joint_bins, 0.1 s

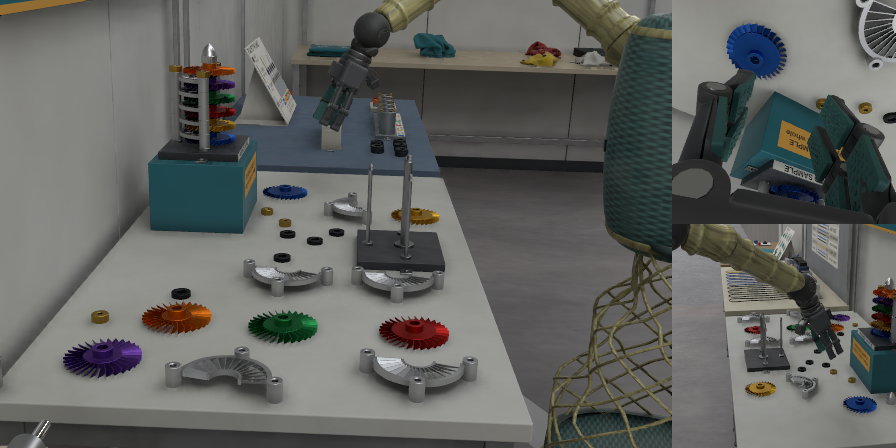R joints 131 19 43 98 -66 -38 32, 843 2 201, 38 21 -90, -50 87 -1, 58. Torso joints 565. Base. Camera 263 1955 579, 26 -92 -30, -96 -28 3

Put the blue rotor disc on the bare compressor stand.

120 129 128 123 123 139 118 117 128 128 128 128
